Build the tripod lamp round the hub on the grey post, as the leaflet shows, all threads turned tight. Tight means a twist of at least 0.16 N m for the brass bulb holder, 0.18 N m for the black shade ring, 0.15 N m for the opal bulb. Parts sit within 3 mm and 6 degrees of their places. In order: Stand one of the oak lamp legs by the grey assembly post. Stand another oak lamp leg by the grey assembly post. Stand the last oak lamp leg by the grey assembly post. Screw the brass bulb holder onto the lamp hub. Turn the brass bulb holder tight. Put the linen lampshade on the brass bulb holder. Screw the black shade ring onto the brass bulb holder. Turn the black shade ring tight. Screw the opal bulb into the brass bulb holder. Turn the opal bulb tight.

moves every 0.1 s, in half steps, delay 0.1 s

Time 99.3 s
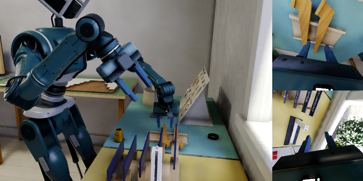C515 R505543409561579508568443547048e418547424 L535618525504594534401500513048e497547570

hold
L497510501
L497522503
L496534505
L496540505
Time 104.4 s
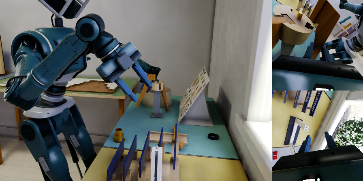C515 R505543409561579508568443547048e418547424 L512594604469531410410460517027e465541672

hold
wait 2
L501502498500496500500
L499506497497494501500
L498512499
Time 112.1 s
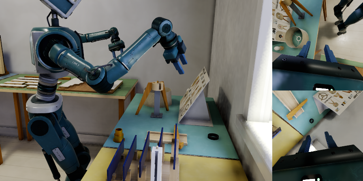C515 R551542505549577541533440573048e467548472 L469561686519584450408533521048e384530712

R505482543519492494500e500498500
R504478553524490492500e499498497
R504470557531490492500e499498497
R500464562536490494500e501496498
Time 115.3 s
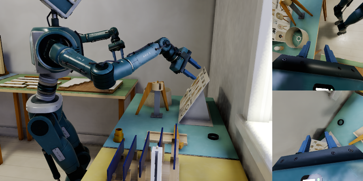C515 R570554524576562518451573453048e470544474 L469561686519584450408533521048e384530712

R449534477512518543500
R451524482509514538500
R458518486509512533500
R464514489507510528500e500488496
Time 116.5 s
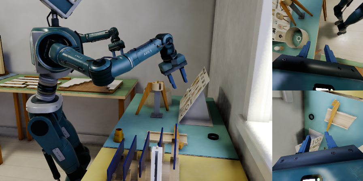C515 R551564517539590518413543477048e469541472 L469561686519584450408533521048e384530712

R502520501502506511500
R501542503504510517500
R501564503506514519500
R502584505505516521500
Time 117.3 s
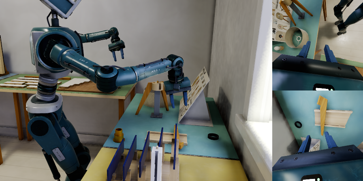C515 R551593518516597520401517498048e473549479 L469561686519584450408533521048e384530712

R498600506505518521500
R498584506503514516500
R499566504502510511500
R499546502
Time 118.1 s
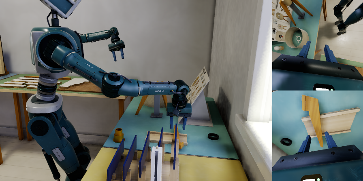C515 R551619520502598522401500512048e477558492 L469561686519584450408533521048e384530712

hold
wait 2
R498514499500502500500
R496530499500504500500
R496544499
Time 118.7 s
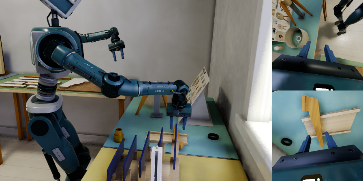C515 R550621520503598522401500513048e476559492 L469561686519584450408533521048e384530712

R498548499500502500500e498510510
R499542502
R499530502
R499518502
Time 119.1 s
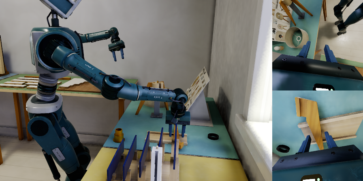C515 R550629520503598522401500515048e476561494 L469561686519584450408533521048e384530712

R500506500
hold
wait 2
R500500500500500500460
R500500500500500500460
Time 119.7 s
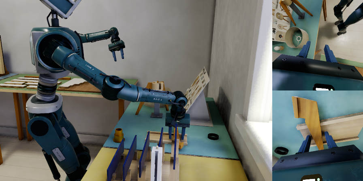C515 R550632520503598522401500515048e476562495 L469561686519584450408533521048e384530712

R500500500500500500460
R500500500500500500463
hold
hold
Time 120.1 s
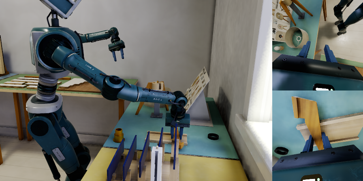C515 R550632520503598522401500515028e476562495 L469561686519584450408533521048e384530712

R500492500
R501480503499496497500
R500466511491488490500
R499458521482476485500
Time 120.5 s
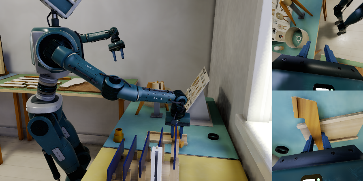C515 R550629520504598520401502512027e476561493 L469561686519584450408533521048e384530712

R497456531474466479500
R498458540467460475500
R498460546466456472500
R497462548464454470500
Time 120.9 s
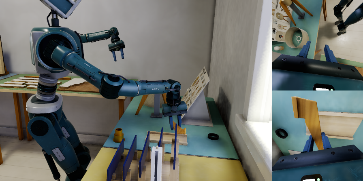C515 R550620528518598502403518483027e476558490 L469561686519584450408533521048e384530712

R496464550464454470500
R497466552464454470500
R497464554464454470500
R497466554464454470500
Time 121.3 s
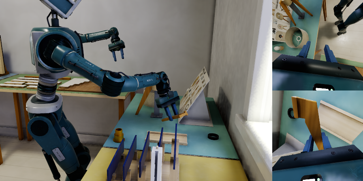C515 R550611539542590485422528444027e478556492 L469561686519584450408533521048e384530712

R496466556464454470500
R494464557465454468500
R492466557465454468500
R493466559465456468500
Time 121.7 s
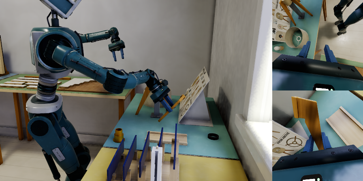C515 R549605550564574482449524417027e479555495 L469561686519584450408533521048e384530712

R493468559465456468500e512486519
R490468560464454470500
R488470560464454470500
R487472559465454468500
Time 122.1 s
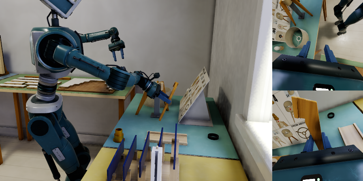C515 R547596565586550492489502401027e482552500 L469561686519584450408533521048e384530712

R487474559467456468500
R485476558467456468500
R485484552470460472500
R486490544475466476500
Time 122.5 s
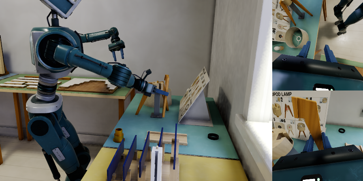C515 R545591577595531510517478404027e484550502 L469561686519584450408533521048e384530712

R491498531483476483500
R493506519489486489500
R497512509
R499518504498498499500
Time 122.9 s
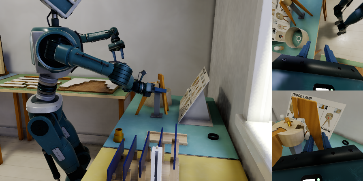C515 R542591584595521524531460414027e484550504 L469561686519584450408533521048e384530712

R500516500
hold
hold
hold
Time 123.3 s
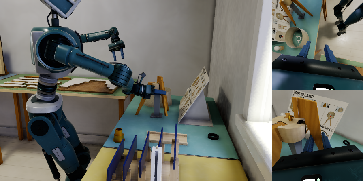C515 R542594584595521525531460414027e484551504 L469561686519584450408533521048e384530712

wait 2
R501504496
R501508492501502498500
R500512494
R501512498
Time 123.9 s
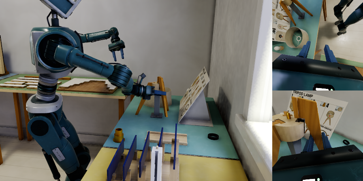C515 R542595583595520524530460414027e484551504 L469561686519584450408533521048e384530712

R500514500
R500514500
R499508502
hold
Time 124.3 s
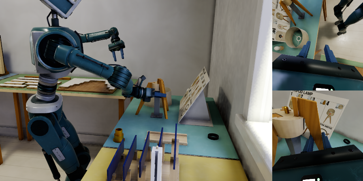C515 R543598583595520524530460414027e483553504 L469561686519584450408533521048e384530712

hold
hold
R500512500
R500524500
R500528500e500510513
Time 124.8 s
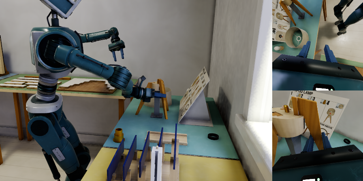C515 R543599583595520524530460414027e483554505 L469561686519584450408533521048e384530712

R500526500
R501520498
R500514500
R500506500
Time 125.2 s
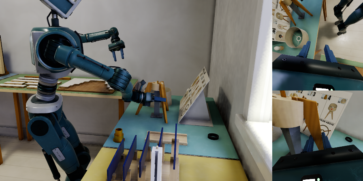C515 R543605583595520524530460414027e483556507 L469561686519584450408533521048e384530712

hold
hold
R500500500500502500529
hold
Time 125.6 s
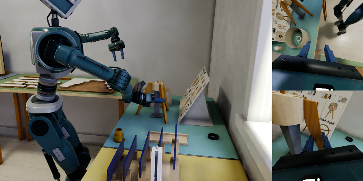C515 R543605583595520524530460413029e483556507 L469561686519584450408533521048e384530712

R500500500
hold
hold
hold
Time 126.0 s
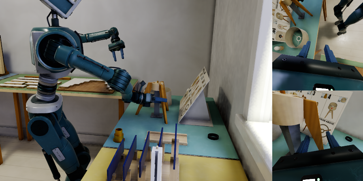C515 R543605583595520523530460413056e483557507 L469561686519584450408533521048e384530712

R493498497
R481496495
R465494491
R447488487
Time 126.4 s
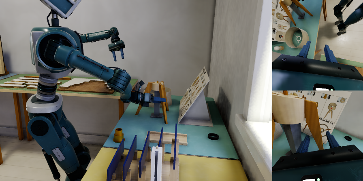C515 R538604582595520523530460413056e482557505 L469561686519584450408533521048e384530712

R436490472498502510500
R429496450498504529500
R432500432497510544500e490464434
R440506422495512554500
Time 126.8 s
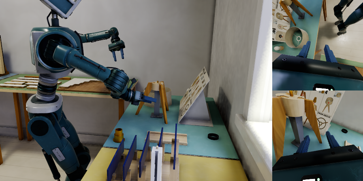C515 R525603574592534521533464413056e480555498 L469561686519584449408533521048e384530712

R448512417493514559500
R449512415495516560500
R445510413495518560500
R439508411494518562500
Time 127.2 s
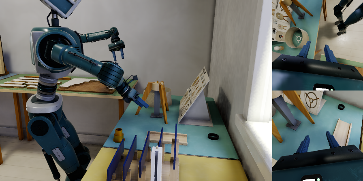C515 R511605554567574508536478409056e474543479 L469561686519584449408533521048e384530712

R436506410494518562500
R431502406495520560500
R425500408498520557500
R426500413499518553500
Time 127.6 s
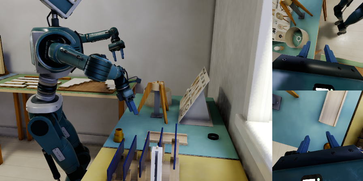C515 R495606534529596500529491405056e463535464 L469561686519584449408533521048e384530712

R434504426500516545500
R445508441502514535500
R460516457502510524500
R477520476500506513500
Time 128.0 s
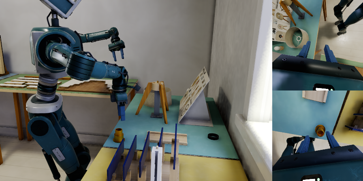C515 R483607522504600500521499402056e453533457 L469561686519584449408533521048e384530712

R489518489500502506500
hold
hold
hold
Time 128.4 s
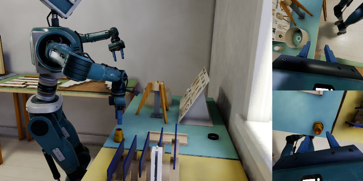C515 R481610520500600500520500402056e451533455 L469561686519584450408533521048e384530712

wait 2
R500512500
R498524499
R496536499
R496546499
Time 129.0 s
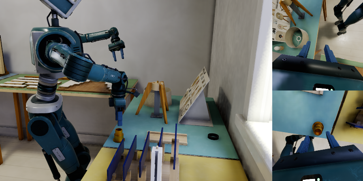C515 R481613520500600500520500402056e452534456 L469561686519584450408533521048e384530712

R498546499
R500540500
R500532500e512504509
R498524499
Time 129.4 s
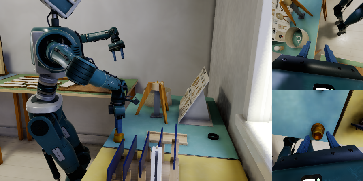C515 R481623519500600500520500402056e454537458 L469561686519584450408533521048e384530712

R500512500
hold
hold
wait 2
R500500500500500500469
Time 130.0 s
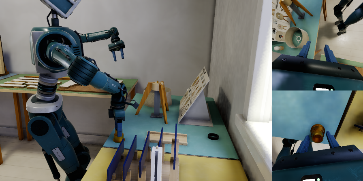C515 R481626519500600500520500402056e455537458 L469561686519584450408533521048e384530712

hold
hold
hold
hold
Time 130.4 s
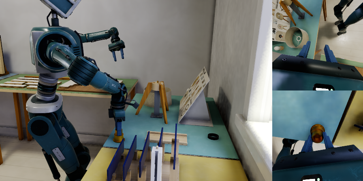C515 R481626519500600500520500402035e455537458 L469561686519584450408533521048e384530712

hold
R502492501
R503480503
R507464511500498500500
R516450521500496500500
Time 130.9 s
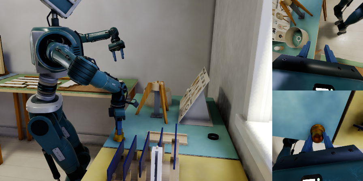C515 R481624520500600500520500402035e454537458 L469561686519584450408533521048e384530712

R527442536499494502500
R538434553499492502500
R546430566500492500500
R549430574500490500500
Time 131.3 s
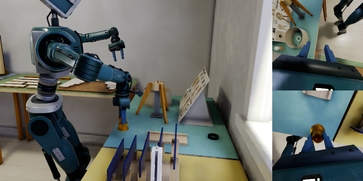C515 R488609529499600500525500403035e463534464 L469561686519584450408533521048e384530712

R552430577500488500500
R553432580501490498500e561476570
R555434582501490498500e557472575
R555434582501490498500e554472578
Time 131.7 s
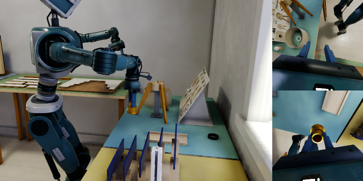C515 R500594547499600500533500406035e477529480 L469561686519584450408533521048e384530712

R554436584501490498500e546470583
R554436584501490498500
R556436585501490498500
R555438587501490498500
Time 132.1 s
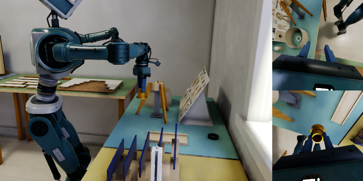C515 R512579565500600500540501408035e486523499 L469561686519584450408533521048e384531712

R554442589501490498500
R556444589501490498500
R553450586499490497500
R549460580499490497500
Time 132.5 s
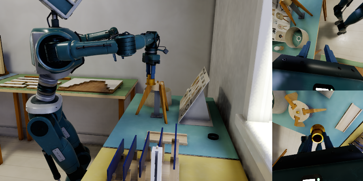C515 R524566585500600501547501412035e489518523 L469561686519584450408533521048e384531712

R544474570501492498500e491482599
R537490556501494498500
R527506538499496497500
R515518518
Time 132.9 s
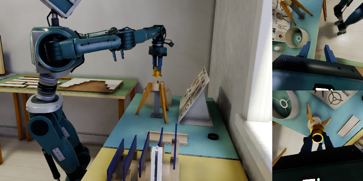C515 R533562599500600500552500415035e487516542 L469561686519584450408533521048e384530712

R507520505
R503520499500500500500
R501516498
hold
